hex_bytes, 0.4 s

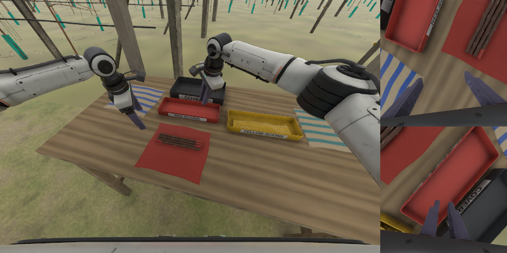R 65 382 510, -10 97 24, -36 -26 89, 20. L -219 396 403, 8 98 18, 34 14 -93, 100. Base. Head 0 49. Camera 473, 0 75 66, 100 0 0

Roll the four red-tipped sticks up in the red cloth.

97658177891477EAD4D7F9E288C8337377ACA908E2800800800800800
